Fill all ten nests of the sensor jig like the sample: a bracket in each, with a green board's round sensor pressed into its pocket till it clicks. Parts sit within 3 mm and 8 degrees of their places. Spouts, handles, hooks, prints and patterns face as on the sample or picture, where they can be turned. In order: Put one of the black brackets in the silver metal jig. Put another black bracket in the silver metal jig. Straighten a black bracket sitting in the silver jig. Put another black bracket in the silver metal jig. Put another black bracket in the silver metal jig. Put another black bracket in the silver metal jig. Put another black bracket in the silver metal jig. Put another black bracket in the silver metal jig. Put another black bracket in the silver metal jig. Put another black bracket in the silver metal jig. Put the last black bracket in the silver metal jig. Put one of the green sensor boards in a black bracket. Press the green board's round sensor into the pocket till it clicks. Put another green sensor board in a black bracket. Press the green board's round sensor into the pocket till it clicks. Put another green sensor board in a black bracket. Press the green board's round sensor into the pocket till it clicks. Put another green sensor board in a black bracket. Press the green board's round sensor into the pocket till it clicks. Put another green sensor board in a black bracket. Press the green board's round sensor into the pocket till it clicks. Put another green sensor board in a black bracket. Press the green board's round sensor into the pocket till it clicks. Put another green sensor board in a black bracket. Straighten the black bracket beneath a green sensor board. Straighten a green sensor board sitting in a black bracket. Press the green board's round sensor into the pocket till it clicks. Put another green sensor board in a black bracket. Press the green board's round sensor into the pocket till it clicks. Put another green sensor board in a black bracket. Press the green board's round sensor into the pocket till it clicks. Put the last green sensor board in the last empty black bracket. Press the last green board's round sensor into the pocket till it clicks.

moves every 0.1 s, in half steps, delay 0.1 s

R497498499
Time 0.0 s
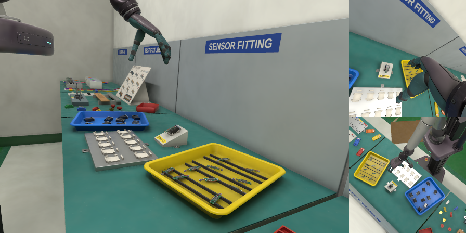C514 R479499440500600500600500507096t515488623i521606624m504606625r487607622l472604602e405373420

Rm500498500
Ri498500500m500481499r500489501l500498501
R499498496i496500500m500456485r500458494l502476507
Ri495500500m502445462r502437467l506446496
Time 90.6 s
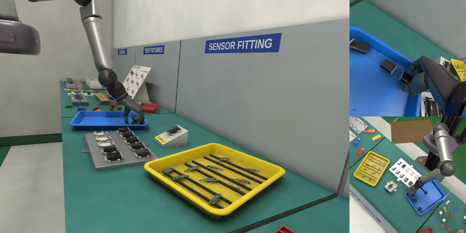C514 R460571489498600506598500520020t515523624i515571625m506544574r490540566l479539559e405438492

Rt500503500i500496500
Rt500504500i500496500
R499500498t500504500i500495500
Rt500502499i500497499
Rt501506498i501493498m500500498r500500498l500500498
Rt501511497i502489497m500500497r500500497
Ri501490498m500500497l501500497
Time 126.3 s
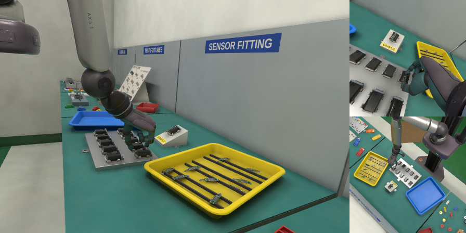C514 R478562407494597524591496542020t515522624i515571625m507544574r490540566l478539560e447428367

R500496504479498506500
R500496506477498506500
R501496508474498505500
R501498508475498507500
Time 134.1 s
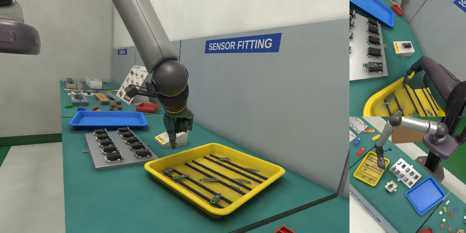C514 R503557403508599510513489599000t515541624i517554626m507544565r490543558l479541552e453433376

R452500526482418492500t501506498i500495498e523484585
R451500524480418492500i500494498e525484608
R452498526481418494500t501507498i501493498e524484634
R454498526480418497500t501509497i501491497m500500499r500501499e519490649
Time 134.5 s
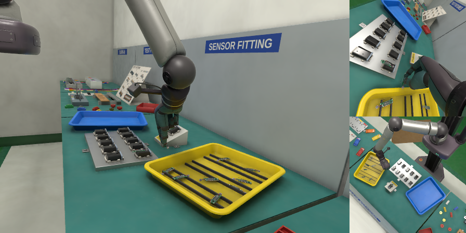C514 R495557407510599504464500593000t515541624i516555625m507544566r490542558l479541553e457431389

R454498526480418499500t502510497i502490497m500501498r500501498l500501499e508494655
R454498526478418499500t502511496i502489496e499498652
R454498526478418499500t502512496i502488495l500501499e488504656
R453498524477418502500t502511496i502489495m500500499e474510665
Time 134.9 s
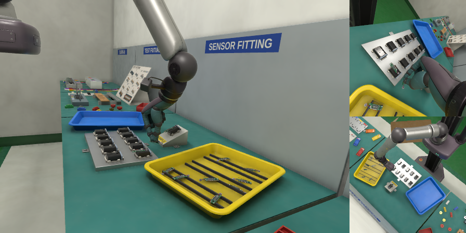C514 R488557411511599497425510565000t514541624i517554626m507545564r490543557l478541552e460429414

R453498524477418502500t502512496i502488495r500501499e462522672
R453498524476418505500e451526666
R453498524477420506500e436534662
R455498523475420507500t502511496i501490496e422544659
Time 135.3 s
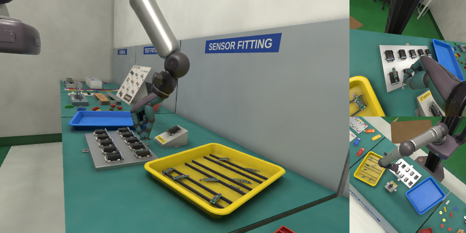C514 R479557416514598490402515514000t514541624i517554625m507545563r490543556l478542551e452433449

R457500522475422507500t501507498i500493498e410552653
R461502521477428508500t502509497i501492497e402558639
R470516516483446506500t502510497i502491497e422562601
R480528510489466504500t501506498i501494498e452558560
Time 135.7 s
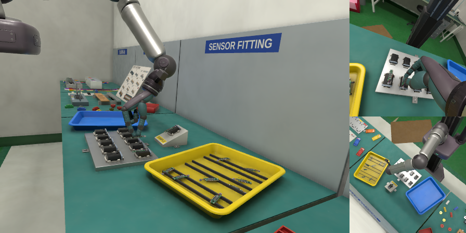C514 R472557420516597483406510469000t514541624i516554625m507545563r490543556l478542551e437442473

R490528502494484502500i500495498m500500501r500499501l500499501
Rt501505498m500499502r500499502
Rm500499503r500499502l501499502
hold
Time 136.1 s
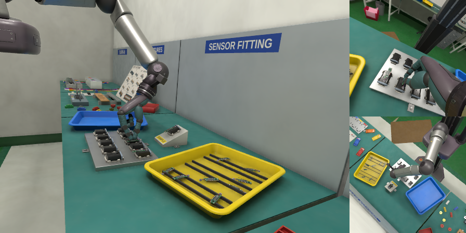C514 R471561420516597481409507458000t514541624i516555625m507545564r490543557l478541552e434446476

hold
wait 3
R500500496
hold
hold
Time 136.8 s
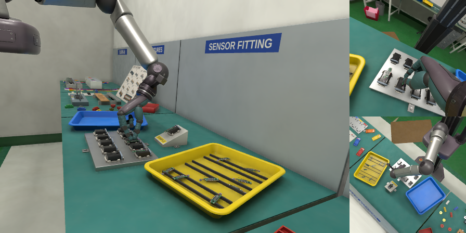C514 R471561420516597481409507459000t514540624i516554625m507544566r490542559l479541553e434446476

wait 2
R497504499503500501500
R497510499507502502500
R497514499
R499514498
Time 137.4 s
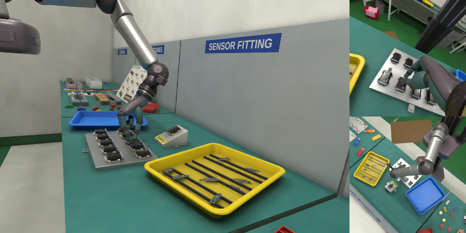C514 R471562420516597482409507459000t514540624i516554625m507544566r490542559l479541553e435446475

hold
Rr500500501
Rt501503499i500498499m500500502r500500502l500500502
Rt501497500i500502500r500500503l500500503
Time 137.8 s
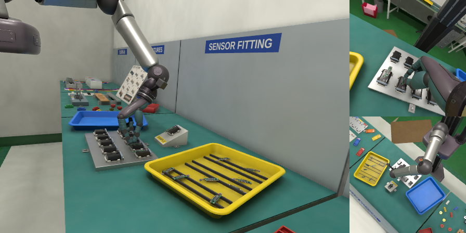C514 R470563420515597484409507460000t514540624i516554625m507544566r490542559l479541553e436447474

Rt500493500i499505500m499500507r500498505l500499503
Rt500492500i499506500r500498505
Rt500495500m500500505l500500502
R499498498t500494500i499506500m500500502r500500502l500500502
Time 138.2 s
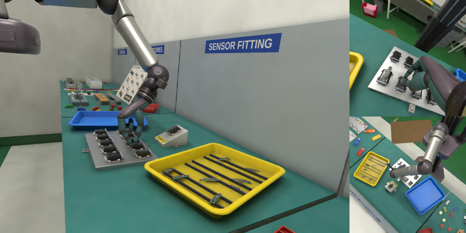C514 R471563420515597484409507460001t515535624i516558625m506544572r490540564l478540557e436447474

R499494496t500489500i499512500
R499490496
R499490498i500507500l500499501
hold
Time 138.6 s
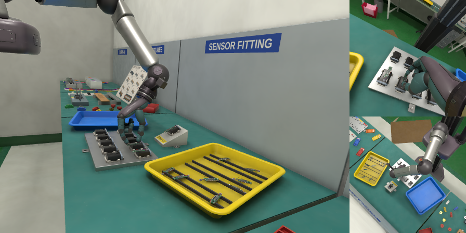C514 R471563420515597484409507460018t515524624i515570625m506544574r490540566l478540558e436446474

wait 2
Rl501500500
hold
R499498498501500504500
R500498500500500511500
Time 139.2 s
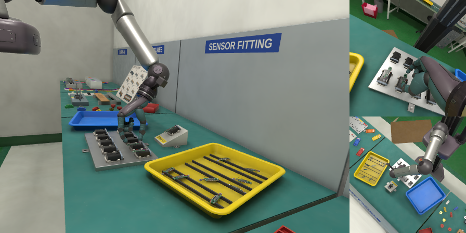C514 R471562420515597484409507460020t514522624i515571625m506544574r490540566l479539559e436446474

R501498502501500519500
R501498502501502525500
R503498501502502527500
R503502501501502525500e522532479
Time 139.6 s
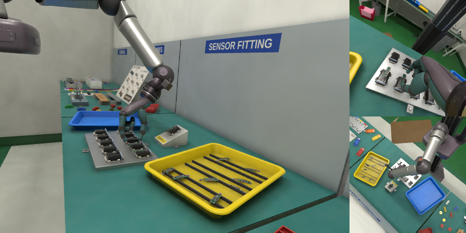C514 R470562421504599484408497460020t514522624i515571625m506544574r490540566l479539559e438448472

R503508501501500519500e511536490
R500512500502500510500e504538499
R497514499e499528503
Re499516503
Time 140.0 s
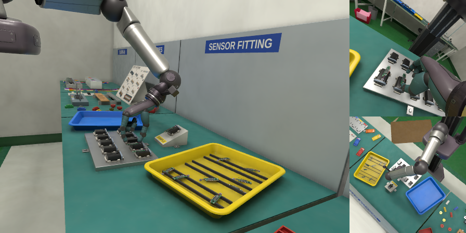C514 R471563421494599484409488460020t515523624i515571625m506544574r490540566l479539559e441454470

hold
hold
R497488499t500499501
R499470496500504500500t500498501i500495500
R508458488499522498500t500501500i500498500
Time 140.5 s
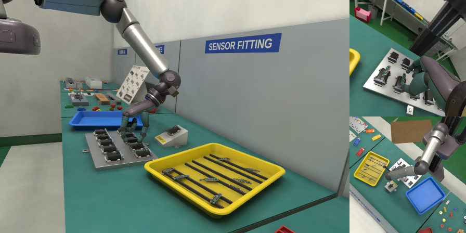C514 R470563422494599485409489460021t515522624i515571625m506544574r490540566l479539559e440454471

R518456479500542496500t500507499i500495499m500500499r500500499l500500499
R527470469502562495500t500506500i500496500m500499500r499500500l500500501
R531486463502574495500t500510500l500500501
R535496461502582493500t500503501m500500501r500500501
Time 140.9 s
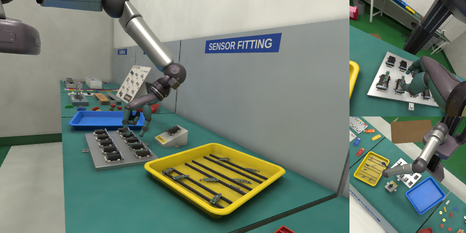C514 R473556418493599487402491484013t515527624i515566625m506543574r490540566l479539559e447451462

R535498461500584494500t500504500i500496500
R535498461500584494500t500503500i500496500
R534498460500584496500t500501500i500498500
R534500460500584496500t500506499i500496499m500500499r500500499l500500499
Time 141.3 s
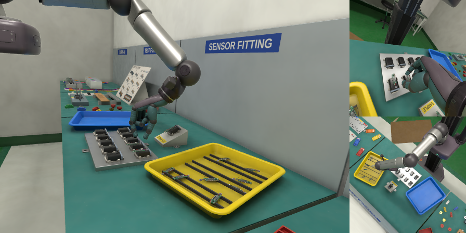C514 R479556413491599490404494527006t515532625i516563625m506543575r490540566l479539560e454451450

R532500460501584497500t500501500i499500500m500500499
R533500462499582498500t500504499i500496499
R533498462499582498500t501507498i501492498m500500497r500500497l501501498
R535498463497582499500t500498500i500500501m500500501r500500501l500500501
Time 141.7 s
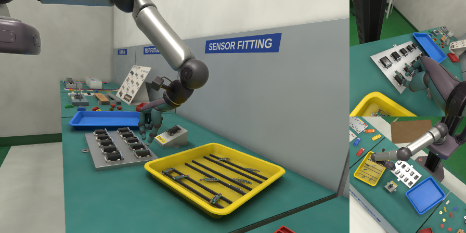C514 R485556407489599495428496570002t515535624i516561625m506543574r490540566l478539559e460451435

R535498463497584499500r500500501
R535500461496584501500i499504501m500500502
R533498462496584501500
R533498462497584503500
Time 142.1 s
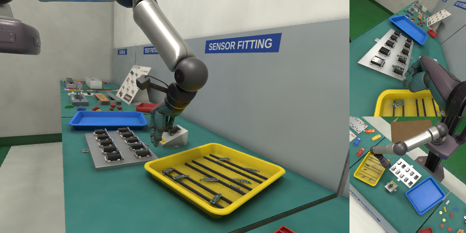C514 R492556400487599499476497597003t515533624i516560625m506543574r490540566l478539560e463450421

R533498462497584503500l501500500
R533500462496582506500
R534500464494582507500
R532502465494580507500
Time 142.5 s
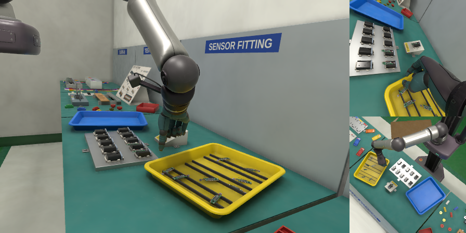C514 R497556394485599504519499598003t515533624i516560625m506543574r490540566l479539560e463448416

R529508468494574507500
R521526475495554504500
R512538485497532503500
R502534495
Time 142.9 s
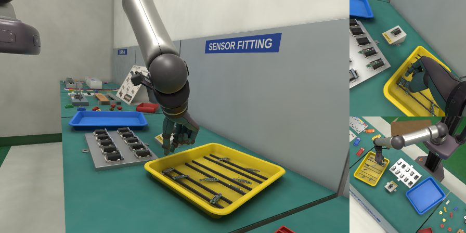C514 R502558389483598508559504581004t515533624i516560625m506543574r490540566l479539560e463446414

R500518500
R498504501499500498500
hold
hold
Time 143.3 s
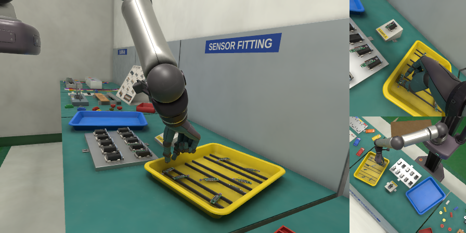C514 R503562388483598508563505577004t515533624i516560625m506543574r490540566l479539560e463449413

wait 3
R496498501
hold
hold
R499498503
hold
hold
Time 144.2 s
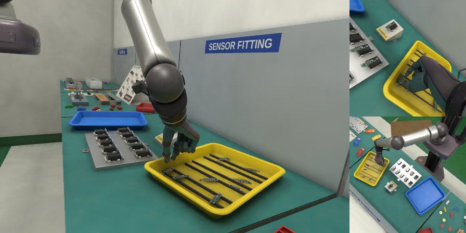C514 R503562388483598508563505577004t515533624i516560625m506543574r490540566l479539560e463449413

R495514504
R493530509
R493542509
R496538506
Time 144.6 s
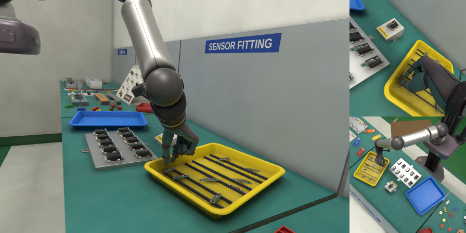C514 R502565389483598508563505577004t515533624i516560625m506543574r490540566l479539560e463450413

R496524501
R498510501499502498500
hold
hold
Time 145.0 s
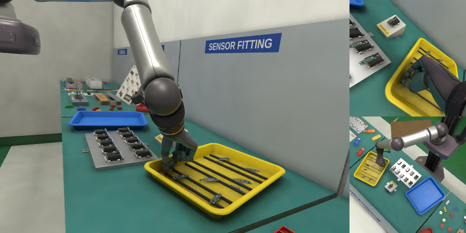C514 R502569390484598508564504577003t515533624i516559625m506543574r490540566l479539560e464454412

Ri500502501
hold
Rt500504500i500497501
hold
Rt500504500i500495500
Rt500504500i501494499
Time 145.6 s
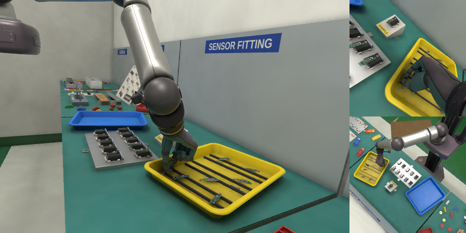C514 R502569390484598508564504577000t515536624i516557626m506543574r490540566l479539560e464453412

Rt500501500i500497500
Rt500505498i501495498m500500499r500500499l500500499
Rt501509496i502491496m500500497r500500497l500500497
Rt501510497
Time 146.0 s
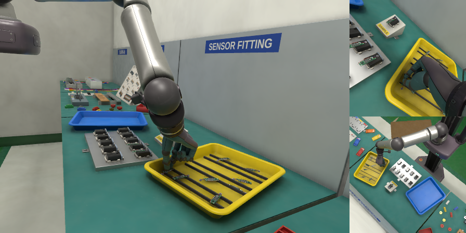C514 R502569390484598508564504577000t515537624i517552626m506543574r490540566l479539560e464454412

Rt501510496i501491496m500500497r500500497l501500497
Rt501511496m500500497r500500497l501501497
R497496499m500500497
R497490499m500500497r500500497l500500498
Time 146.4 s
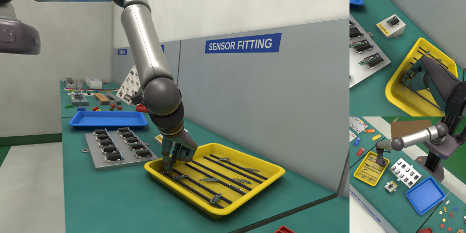C514 R502569390484598508564504577000t515537624i517552625m506544570r490540562l479539556e464454412

R497480499m500500497r500500497l500500498
R498470501t501509497i501492497m500500497l500500498
R498470501t501505499i501496499m500500497r500501498l500501498
R498480501t501504499i501497499m500501498
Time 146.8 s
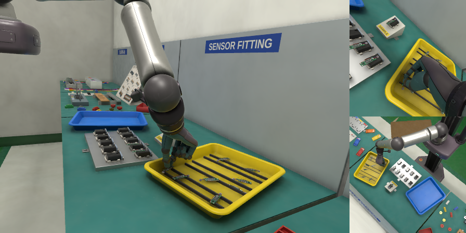C514 R502567389484598508564504577000t514538624i517552625m506544566r490540559l479540553e464452413

Rm500501500r499502500l500501500
hold
R498498501m500500501l500500501
hold
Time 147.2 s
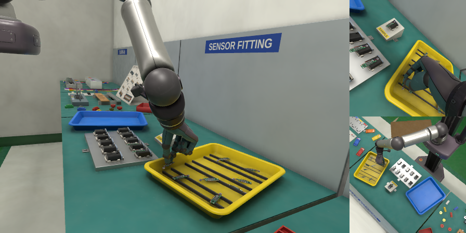C514 R502564389484598508564505577000t515538624i517552625m506544566r490542558l478541553e463450414

R498496501
R498480501
R495462504500494500500
R486454514500476496500
R474460527503456490500
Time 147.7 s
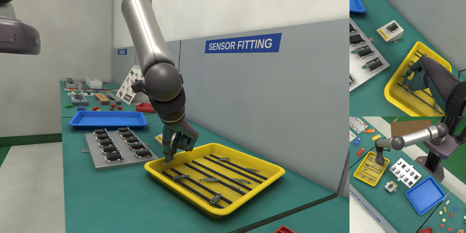C514 R501560390484598507561504579000t515538624i517552625m506544566r490542558l478541553e463446415

R463474537502436489500
R457488546502426489500
R456496548502420489500t501505498i500495498
R454498549502420489500t501506498i500494498
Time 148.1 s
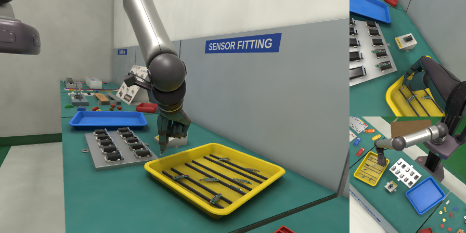C514 R496557396488599503531501595000t515538624i517552625m506544566r490542558l478541553e463444418

R454498549500418489500t501505498i501495498m500500499r500500499l500501499
R454498549498418490500t501503499i501497499
R456498548497418491500t501504499i501496498l501500500
R455498546495420493500i500497499m500500501r500500501
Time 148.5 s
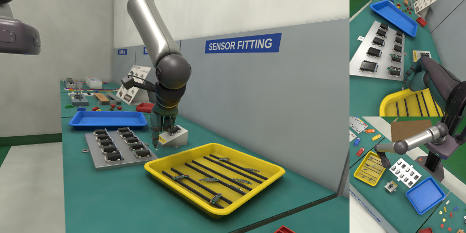C514 R488557405495600498477501597000t515538624i517552625m506544565r490542557l478541552e461445429

R455498546493420494500l501499501
R453500547492420495500
R454500549492418496500
R456500548490418497500
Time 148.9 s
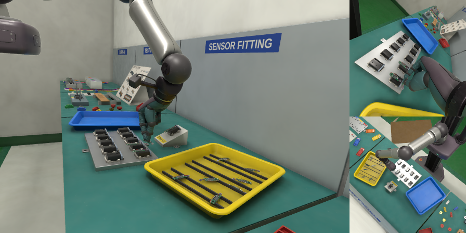C514 R482557412501600494440505580000t515538624i517553625m506544566r490542559l479541553e458444439

R455498546489420498500
R455498546487420499500
R453498547487420500500
R456500548485420501500i501496498
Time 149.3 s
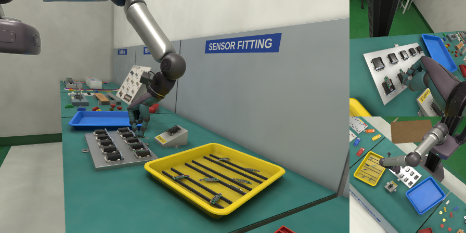C514 R475557420506599489410511542000t515538624i517553625m506544566r490542559l479541553e450443456

R456500548484420502500
R456500548482420503500
R457500546482424504500
R460502541482430504500
